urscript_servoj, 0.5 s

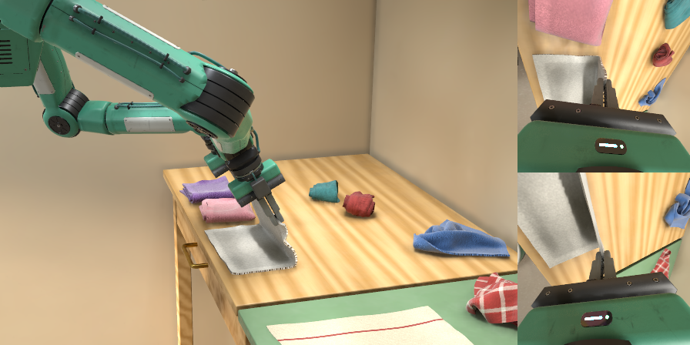R joints 60 18 -103 85 31 -65 -1, 607 -37 254, 47 -2 -88, 88 0 47, 3. L joints 15 21 -35 95 9 -71 126, 599 180 255, 48 -1 -88, 88 0 48, 3. Torso joints 884. Base. Camera 153 -1532 846, 25 92 -30, 96 -27 0
servoj([1.0538, 0.3164, -1.7931, 1.4772, 0.5431, -1.1292, -0.0219]) # right
rq_move(248) # right
servoj([0.2626, 0.3628, -0.6057, 1.6512, 0.1618, -1.2439, 2.1975]) # left
rq_move(248) # left
set_torso([0.884])
set_base([0.000, 0.000, 0.0000])

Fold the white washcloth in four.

servoj([0.9407, 0.3239, -1.8622, 1.5592, 0.2229, -1.2007, 0.1941]) # right
rq_move(245) # right
servoj([0.0762, 0.4035, -0.6265, 1.7275, -0.0494, -1.0416, 2.3228]) # left
rq_move(246) # left
set_base([0.000, 0.000, -0.0003])
